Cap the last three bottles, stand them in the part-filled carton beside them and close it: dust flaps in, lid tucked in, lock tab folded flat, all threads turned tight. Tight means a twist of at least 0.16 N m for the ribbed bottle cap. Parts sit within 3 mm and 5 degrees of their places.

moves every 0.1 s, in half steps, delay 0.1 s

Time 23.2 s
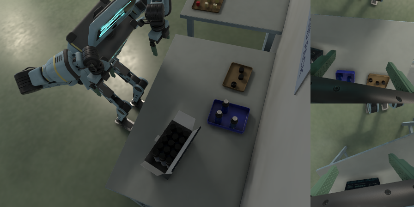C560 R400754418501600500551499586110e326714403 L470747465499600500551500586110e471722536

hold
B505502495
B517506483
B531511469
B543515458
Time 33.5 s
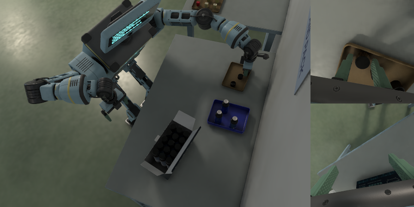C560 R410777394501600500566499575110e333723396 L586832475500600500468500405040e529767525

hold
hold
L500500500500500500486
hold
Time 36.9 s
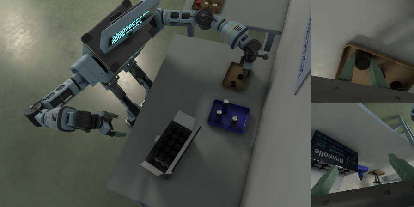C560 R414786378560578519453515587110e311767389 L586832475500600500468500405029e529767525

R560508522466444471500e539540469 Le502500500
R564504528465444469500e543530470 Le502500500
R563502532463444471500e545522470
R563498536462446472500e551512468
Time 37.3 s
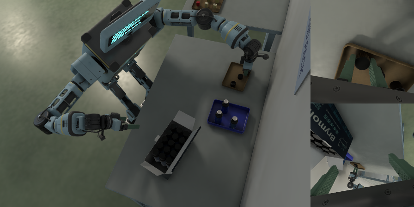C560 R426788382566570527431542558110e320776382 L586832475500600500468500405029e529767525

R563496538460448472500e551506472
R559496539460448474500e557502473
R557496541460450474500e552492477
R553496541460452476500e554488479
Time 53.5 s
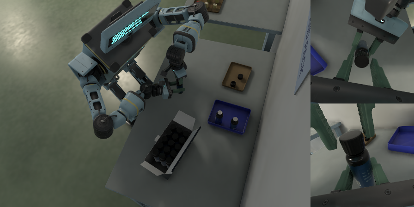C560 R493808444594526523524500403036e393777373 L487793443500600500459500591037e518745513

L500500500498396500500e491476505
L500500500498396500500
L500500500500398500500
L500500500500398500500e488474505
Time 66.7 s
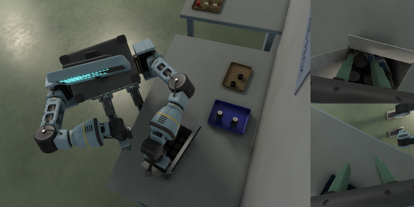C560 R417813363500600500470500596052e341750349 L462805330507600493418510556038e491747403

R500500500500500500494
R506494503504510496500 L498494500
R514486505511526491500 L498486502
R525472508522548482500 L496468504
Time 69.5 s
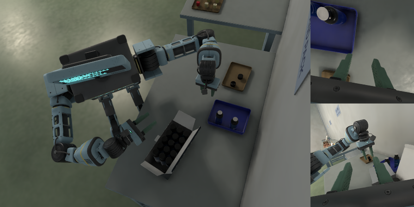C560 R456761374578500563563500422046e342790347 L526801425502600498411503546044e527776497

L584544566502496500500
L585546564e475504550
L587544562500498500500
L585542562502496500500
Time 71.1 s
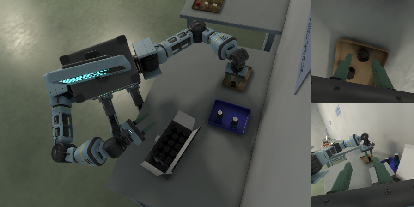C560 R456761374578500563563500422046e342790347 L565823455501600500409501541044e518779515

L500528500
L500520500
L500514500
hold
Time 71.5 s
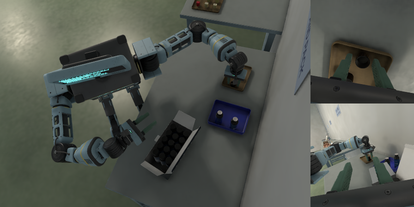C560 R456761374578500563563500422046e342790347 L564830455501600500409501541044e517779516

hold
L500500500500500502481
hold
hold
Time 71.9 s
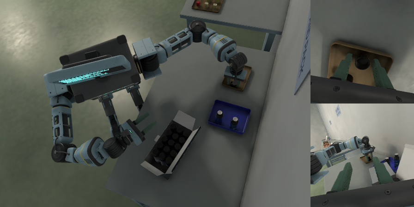C560 R456761374578500563563500422046e342790347 L564831455500600500409500541044e517779516

hold
hold
hold
L500488498e502504498
L498472498e500504496
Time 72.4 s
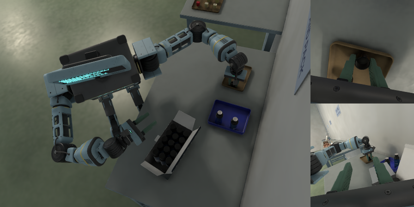C560 R456761374578500563563500422046e342790347 L564831455500600500409500541029e517779516

L485456491498496504500e502504496
L468444477493490511500
L443440459486482521500
L425444445481476530500
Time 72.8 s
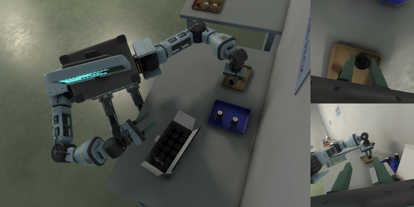C560 R456761374578500563563500422046e342790347 L561822452496600497408498538029e518780515

L411446436481474536500e507508487
L406446431480472538500
L406444431482472541500
L406444433482474543500
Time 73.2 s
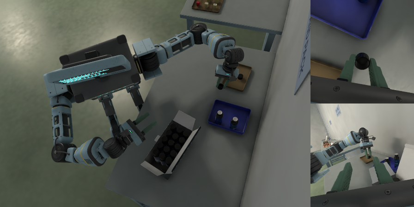C560 R456761374578500563563500422046e342790347 L543810439474595480405479521029e519781513

L404442431484474545500e505506490
L404442429486474545500
L406442429488476547500
L408442431488478547500
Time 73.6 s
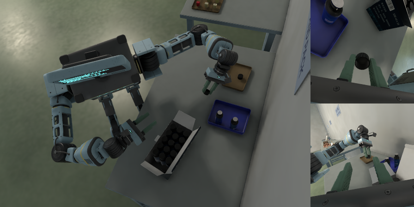C560 R456761374578500563563500422046e342790347 L519796422450577461415447505029e521781510

L408440431490480549500
L408440433492482549500e507502485
L408438433492484549500e512500479
L410438434491486551500e510498477
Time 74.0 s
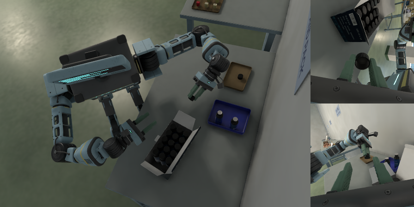C560 R456760374578500563563500422046e342790347 L499783407433552448439421499029e522780507

L410438434495488552500
L410436434495488552500
R500502500 L412442434495492552500
L415444436495494550500
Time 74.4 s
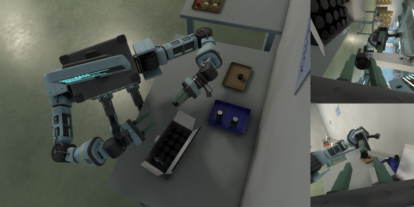C560 R456761374578500563563500422046e342790347 L479769393423523440473404498029e526778501

L425454439496496540500
L434470448498496526500
L453486462499498514500
L472496477499498506500
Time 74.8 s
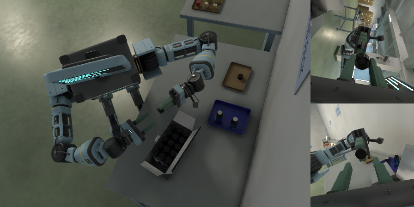C560 R456761374578500563563500422046e342790347 L464760381421501439498400500029e530774488

L487500489
hold
hold
hold
R504496504500502500500
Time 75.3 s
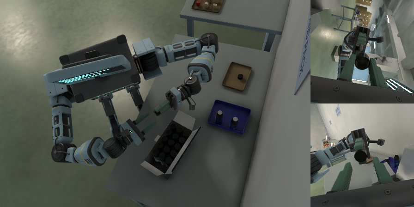C560 R456761374578500563563500422046e342790347 L461760379422500438500400500029e531773484

R509494509
R515492515
R518492518502502498500
R520494518
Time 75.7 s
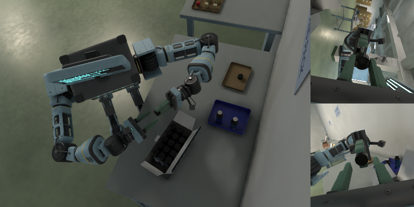C560 R458759377578500562562500422046e343789347 L461760379422500438500400500029e531773484

R518496518500500500500
R515498513
R509500507
R506500503
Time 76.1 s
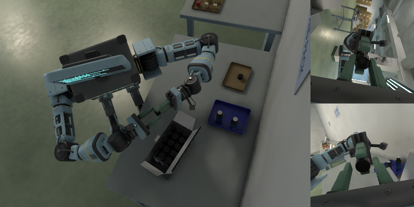C560 R462759380579500562562500421046e347788348 L461760379422500438500400500029e531773484

R502500500
hold
R500500500500500500479
R500500500
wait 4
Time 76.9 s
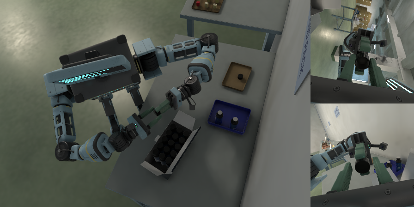C560 R463759380579500562562500421046e347788348 L461760379422500438500400500029e531773484

hold
hold
hold
hold
L500500500500500500521
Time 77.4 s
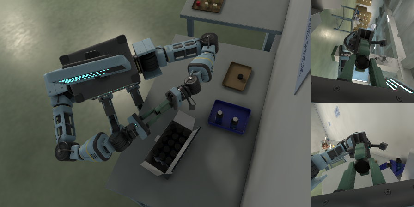C560 R463759380579500562562500421029e347788348 L461760379422500438500400500029e531773484

hold
hold
hold
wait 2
R498500500 L506500505
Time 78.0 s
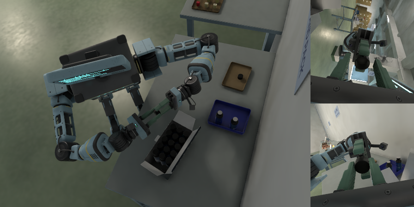C560 R463759380579500562562500421029e347788348 L461760379422500438500400500050e531773484

R496500498 L517500512
R494500495 L536502521498500498500
R491500493 L557510531495498493500
R491500493 L577520533487494487500
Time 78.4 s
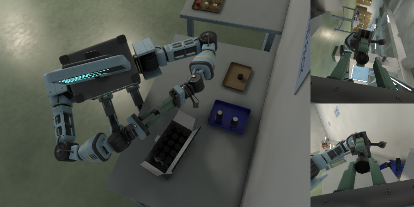C560 R461759380579500562562500421029e347788348 L467761382422501438498400501050e530774488

R492500495e496504500 L596530525480492476500e483524553
R496500496e496500500 L609536518475490468500e484524541
Re496494498 L613540512473488463500
L616544510473488461500
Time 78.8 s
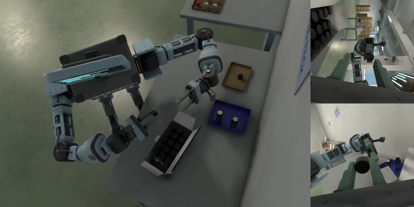C560 R460759378579500562562500421029e345789347 L489767388427505432478404516050e526779500

L616540510473490461500
L618540511474490459500
R500500500 L618542511474490457500
L618542511476490458500
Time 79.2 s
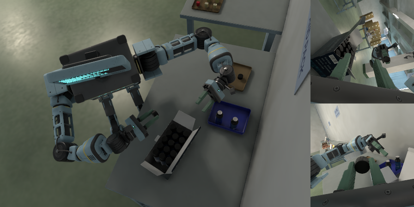C560 R460759378579500562562500421029e345788347 L515777390435511425449420531050e524781503

L616540510476492458500
L616542510478492456500
L614544510478492454500
L602554509480494454500
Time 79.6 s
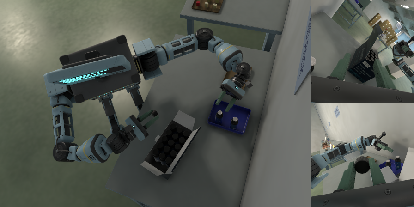C560 R460759378579500562562500421029e345788347 L540786393445518418425447540050e526780501

L584568506482494454500
L560584503482494454500e503506484
L538598501484496454500e501510490
L522590500487496463500e503504494
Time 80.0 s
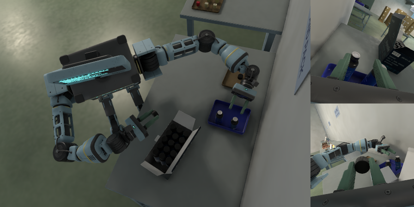C560 R460759378579500562562500421029e345788347 L557803395455523414411482542050e527779496

L512568499492498473500
L506540501495498484500
L502514500
L500504500
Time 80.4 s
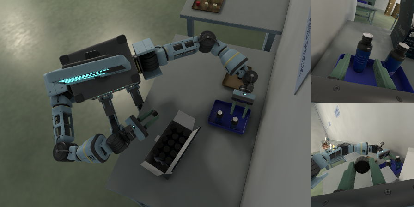C560 R460759378579500562562500421029e345788347 L559815395461526412409500541050e528780495

hold
hold
L497504494
L491508487
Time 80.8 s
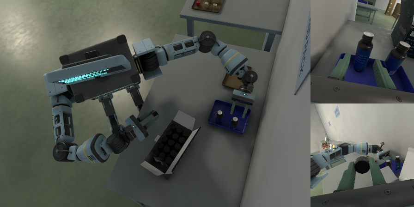C560 R460759378579500562562500421029e345788347 L559815395461526412409500540050e528780495

L484512474500502500500
L481512464
L480508458
L482504460
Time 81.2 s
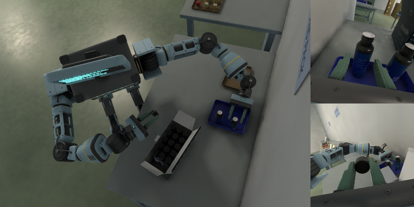C560 R460759378579500562562500421029e345788347 L556818388460526412409500541050e529779492

L485500468
L492500479
L497500490
hold
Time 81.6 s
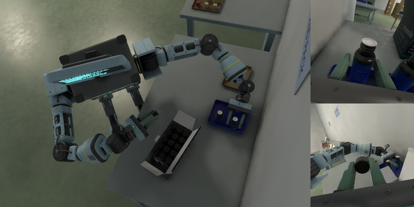C560 R460759378579500562562500421029e345788347 L553818382460526412409500541050e530778488

hold
L500500502500500502482
hold
hold
hold
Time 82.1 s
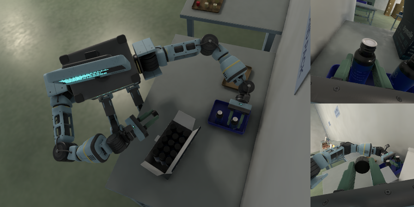C560 R460759378579500562562500421029e345788347 L553818382460525412409500541037e530778487

hold
hold
R496500502485500493500 L500490500
R492502501465498485500 L500478500
R488502501442494477500 L498458500
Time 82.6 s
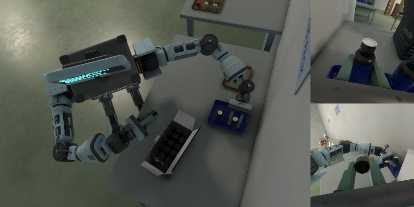C560 R460759378579501562562495421029e345788347 L553818382460526412409499541036e530778488

R484502503420492469500 L494444499500502498500
R480502504407486463500 L484434501500504498500
R478502502403480461500e498468496 L472432499500508500500
R478504500401474459500 L458430498500512500500
